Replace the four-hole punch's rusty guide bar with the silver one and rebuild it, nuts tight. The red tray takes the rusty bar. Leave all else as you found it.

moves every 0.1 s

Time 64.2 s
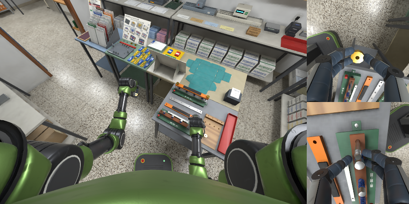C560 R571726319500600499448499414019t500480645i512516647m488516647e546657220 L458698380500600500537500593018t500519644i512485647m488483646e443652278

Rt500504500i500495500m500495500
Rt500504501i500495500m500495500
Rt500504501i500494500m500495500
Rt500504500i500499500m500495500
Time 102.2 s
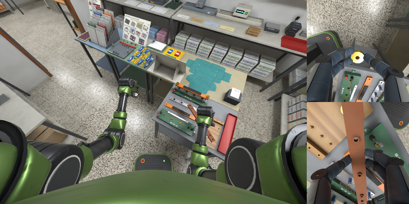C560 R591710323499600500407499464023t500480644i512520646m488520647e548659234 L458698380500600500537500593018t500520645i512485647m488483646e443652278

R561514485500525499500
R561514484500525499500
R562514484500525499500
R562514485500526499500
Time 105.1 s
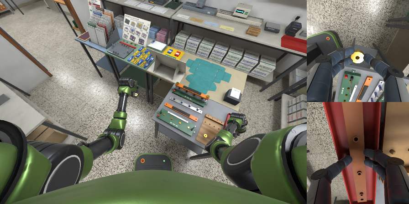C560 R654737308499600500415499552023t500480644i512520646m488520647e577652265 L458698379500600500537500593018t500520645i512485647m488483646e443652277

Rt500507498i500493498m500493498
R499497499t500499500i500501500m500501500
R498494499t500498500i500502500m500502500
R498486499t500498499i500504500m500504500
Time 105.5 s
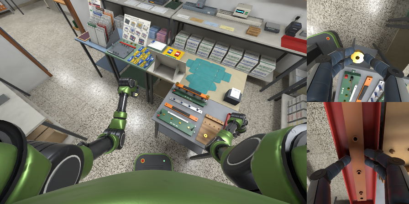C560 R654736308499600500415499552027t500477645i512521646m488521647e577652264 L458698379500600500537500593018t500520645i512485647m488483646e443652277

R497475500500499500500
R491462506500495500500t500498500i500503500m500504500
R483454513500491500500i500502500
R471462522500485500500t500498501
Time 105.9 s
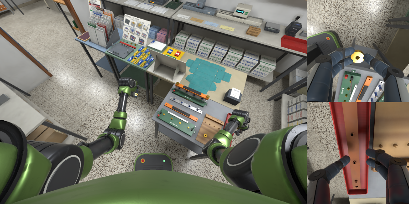C560 R651725311500600500412500547033t500475645i512525647m488525647e573654262 L458698379500600500537500593018t500520645i512485647m488483646e443652278

R462477530500479500500i500501500
R456491535500476500500
R454498538500474500500
R453501538500474500500 Li500509497m500509497
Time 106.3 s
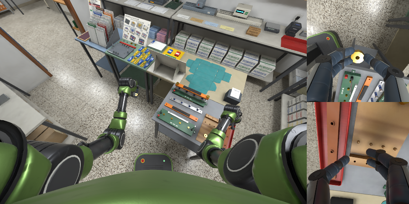C560 R638721322500600499402500522034t500474645i512525647m488526647e566656260 L458698379500600500537500593018t500520645i512485647m488483646e443652278

R453502537500474500500
R453502537501474501500
R453502537501474501500
R453502538501474501500
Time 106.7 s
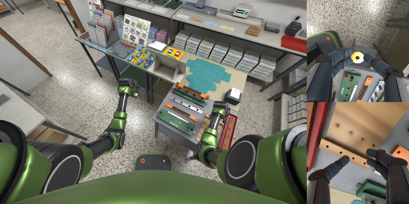C560 R623722335500600499400500493034t500474645i512525647m488526647e562657260 L458698379500600500537500593018t500520645i512485647m488483646e443652278

R453502537501474500500
R454502537501475500500
R454502537501475500500
R454502538500474501500
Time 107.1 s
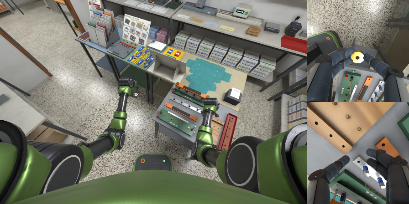C560 R608723347500600499406500465034t500474645i512525647m488526647e559657261 L458698379500600500537500593018t500520645i512485647m488483646e443652277

R453502538500474501500
R454501538500474501500
R454501538501474500500
R454502537501474500500
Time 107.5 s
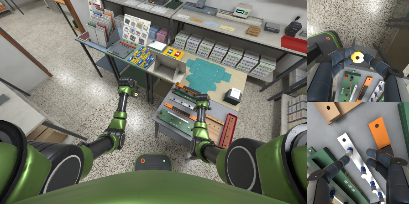C560 R594724360500600499421499439034t500474645i512525647m488526647e557656266 L458698379500600500537500593018t500520645i512485647m488483646e443652277

R454502537501474500500
R455502536501475501500
R457501534501476501500
R464501529501480501500
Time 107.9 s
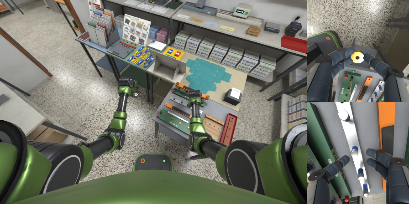C560 R579725372500600499441499419034t500474645i512525647m488526647e556654273 L458698379500600500537500593018t500520645i512485647m488483646e443652277

R473500522501485501500
R484500512500491500500
hold
hold
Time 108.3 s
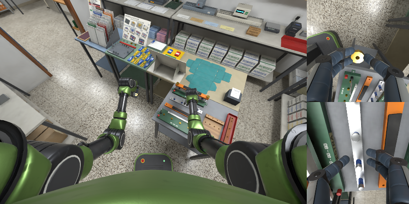C560 R574725376500600499450499414034t500474645i512525647m488526647e555652277 L458698379500600500537500593018t500520645i512485647m488483646e443652277

hold
hold
R500507499t500496500i500503500m500503500
R500517499
R500528499i500503500
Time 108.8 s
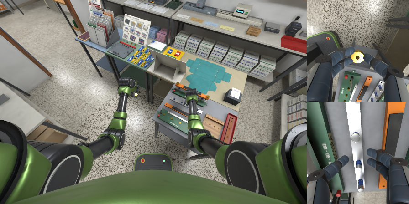C560 R574727376500600499450499414039t500471645i512527647m488527647e555652277 L458698379500600500537500593018t500520645i512485647m488483646e443653277

R500534499
R500531499
R499525499
R499515499
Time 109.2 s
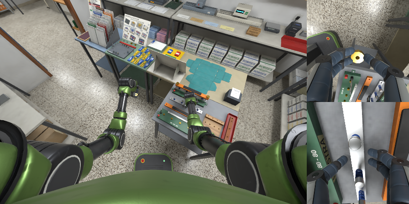C560 R574738376500600499450499414041t500470645i512528647m488528647e555650281 L458698379500600500537500593018t500520645i512485647m488483646e443652277

hold
hold
hold
hold
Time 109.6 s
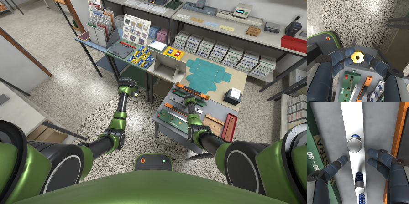C560 R574739377500600499450499414041t500470645i512528647m488528647e555650282 L458698379500600500537500593018t500520645i512485647m488483646e443653277

hold
Rt500504500i500495500m500495500
hold
Rt500504500i500495500
Rt500504500i500495500m500495500
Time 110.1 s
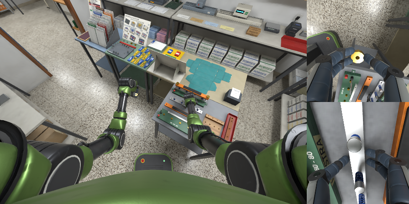C560 R574739376500600499450499414033t500474645i512524647m488524647e555650282 L458698379500600500537500593018t500520645i512485647m488483646e443652277

Rt500504500i500495500m500495500
Rt500504500i500495500m500495500
Rt500504500i500495500m500495500
Rt500499500i500499500m500499500
Rt500512496i500490497m500491497
Rt500524490i500481493m500482493
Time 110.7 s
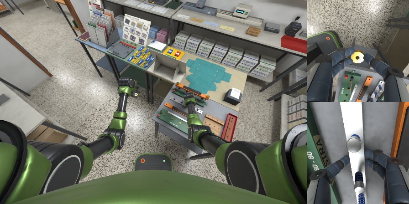C560 R574739376500600499450499414026t500477645i512520647m488520646e555650282 L458698379500600500537500593018t500520645i512485647m488483646e443652277

Rt500533483i500474488m500475489
Rt500531484i500475489
R500494499i500474488m500475489
R500486498
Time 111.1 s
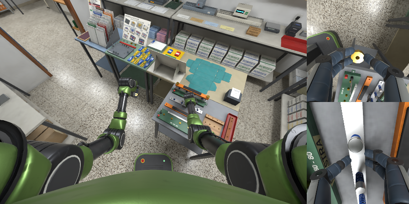C560 R574739376500600499450499414023t500479644i512520646m488520646e555650282 L458698379500600500537500593018t500520645i512485647m488483646e443652277

R500472499
R500455500
R497442496
R493436489
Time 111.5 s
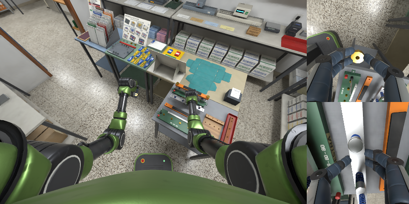C560 R574726376500600500450500414023t500479644i512520646m488520646e554652277 L458698379500600500537500593018t500520645i512485647m488483646e443653277

R485441477
R475455464
R467470452
R463481445
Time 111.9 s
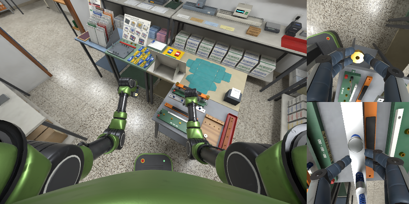C560 R566712365500600500450500414023t500479644i512520646m488520646e552656265 L458698379500600500537500593018t500520645i512485647m488483646e443652277

R461487442500501501500
R461490442
R461492443
R463492445
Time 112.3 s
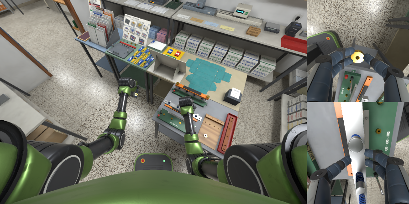C560 R554709347500600500449500414023t500479644i512520646m488520646e550659247 L458698379500600500537500593018t500520645i512485647m488483646e443652277

R468493451499501500500
R474494461
R482496474
R490497485
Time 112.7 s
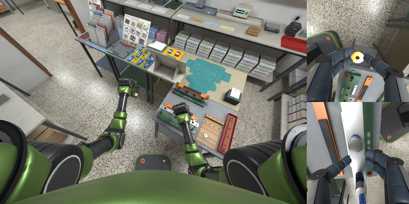C560 R546708335500600500448500414023t500479644i512520646m488520646e552659235 L458698380500600500537500593018t500520645i512485647m488483646e443652278

hold
hold
hold
hold
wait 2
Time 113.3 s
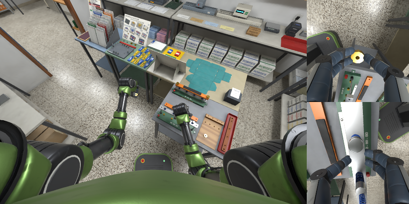C560 R545708334500600499448499414023t500479644i512520646m488520646e552659234 L458698379500600500537500593018t500520645i512485647m488483646e443652277

R500499499
R500500499500500499500
R500501499
R500503499t500529486i500473488m500474489
R500504499
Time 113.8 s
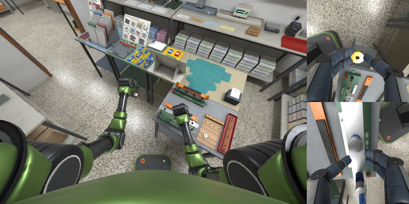C560 R545709334501600499448500414023t500479644i512520646m488520646e552659234 L458698379500600500537500593018t500520645i512485647m488483646e443652277

R500504499
R500504499
R500504499
R500505498
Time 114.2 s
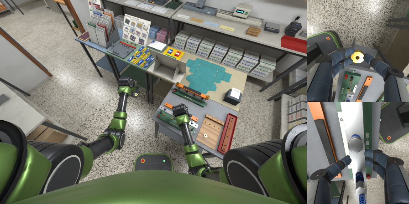C560 R545711334501600499448500414023t500479644i512520646m488520646e552659234 L458698379500600500537500593018t500520645i512485647m488483646e443652277

R500505498
R500505498
R500504499
R500504499
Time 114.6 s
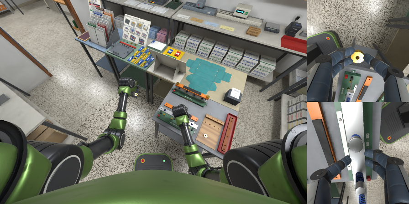C560 R545713334501600499448500414023t500479644i512520646m488520646e552659234 L458698379500600500537500593018t500520645i512485647m488483646e443652277

R500504499
R500503499
hold
hold
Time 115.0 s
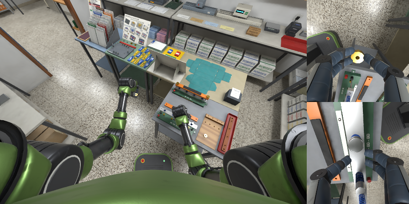C560 R545715334501600499448500414023t500479644i512520646m488520646e552659234 L458698379500600500537500593018t500520645i512485647m488483646e443652277

R499498499
hold
hold
R500509499
R500520499
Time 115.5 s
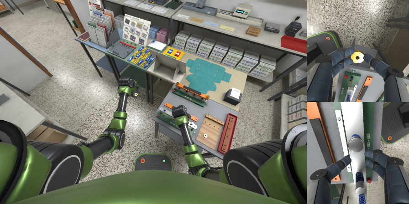C560 R545717334501600499448500415023t500479644i512520646m488520646e552659234 L458698379500600500537500593018t500520645i512485647m488483646e443652278

R500531499
R500534498
R500530498
R500523498
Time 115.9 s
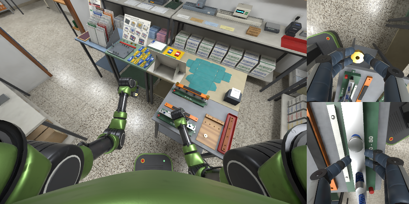C560 R545728334501600499448499415023t500479644i512520646m488520646e552659235 L458698379500600500537500593018t500520645i512485647m488483646e443652277

hold
R499505499
hold
hold
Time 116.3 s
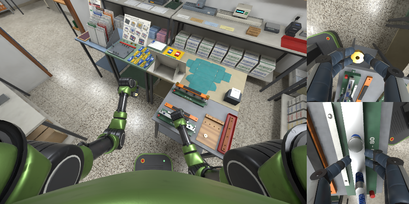C560 R545730334501600499448500414023t500479644i512520646m488519646e552659236 L458698380500600500537500593018t500520645i512485647m488483646e443652278

hold
R500500499t500522491i500479491m500480492
Rt500508498i500493498m500493498
R500499499t500499500i500501500m500501500
R500496499t500498500i500502500m500502500
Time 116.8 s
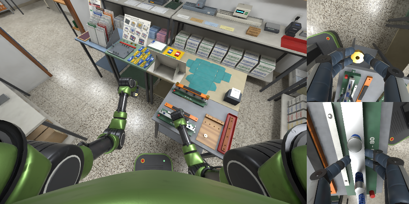C560 R545730334501600499448500414026t500478645i512520647m488520646e552659236 L458698380500600500537500593018t500520645i512485647m488483646e443652278

R500489500t500497500i500503500m500503500
R501482502t500497500i500504500m500504500
R507477511t500493500i500508500m500508500
R514478522t500495501
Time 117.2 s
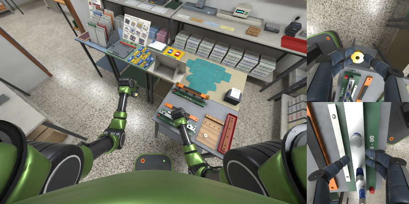C560 R546726335501600499448500414034t500473645i512525647m488525646e552659236 L458698380500600500537500593018t500520645i512485647m488483646e443652278

R522489534i500505500m500505500
R526501542
R529511545
R528513544
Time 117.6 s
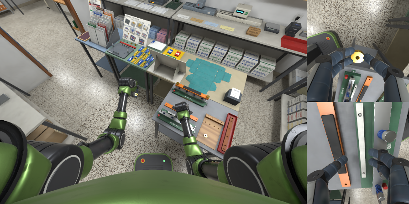C560 R553724347500600499448499414043t500470645i512530647m488530647e550659247 L458698380500600500537500593018t500520645i512485647m488483646e443652278

R524512536501500500500
R517508527t500499500
R510505515
R505501507
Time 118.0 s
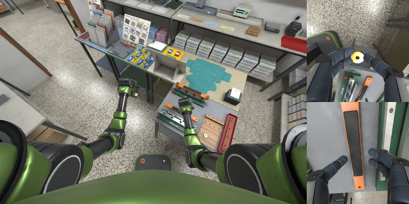C560 R559728357500600499448499414043t500470646i512530647m488530647e550658257 L458698379500600500537500593018t500520645i512485647m488483646e443652277

hold
hold
hold
R500507499t500498500i500502500m500502500 L500499499
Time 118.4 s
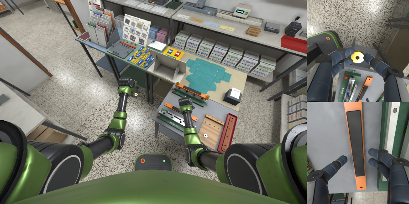C560 R560728358500600500448500414043t500469646i512530647m488530647e551658258 L458698379500600500537500593018t500520645i512485647m488483646e443652277

R500514499
R500522499
R499525499
R499524499
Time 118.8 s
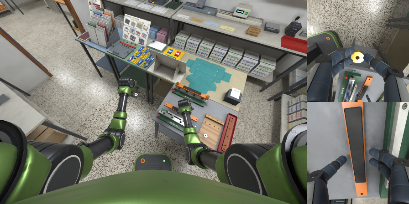C560 R560735358500600499448500414047t500467645i512531647m488531646e551657259 L458698379500600500537500593018t500520645i512485647m488483646e443653277

R499520498
R500512499
R500506498
hold
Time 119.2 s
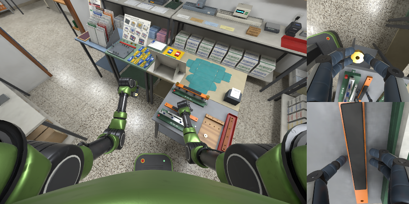C560 R560739358500600500448500414047t500467645i512531647m488531646e550657261 L458698379500600500537500593018t500520645i512485647m488483646e443653277

hold
hold
Rt500505500i500495500m500495500
hold
Rt500505500i500495500
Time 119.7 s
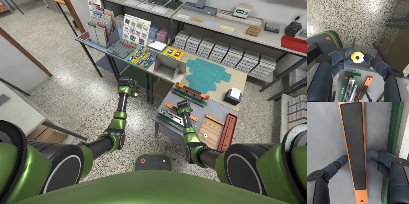C560 R560739358500600500448500414040t500471646i512528647m488528646e551657261 L458698379500600500537500593018t500520645i512485647m488483646e443653277

Rt500505500i500495500m500495500
Rt500505500i500495500m500495500
Rt500505500i500495500m500495500
Rt500499500i500495500m500495500
Rt500512496i500491497m500491497
